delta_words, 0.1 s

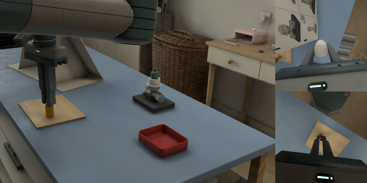R -250 394 911, 0 100 0, -81 0 59, 13. L -110 260 1282, 0 100 0, 60 0 80, 49. Camera 457, 1 37 93, 100 -3 0

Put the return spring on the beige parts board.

R left 1 tipaway 0 open 23 L right 0 close 10
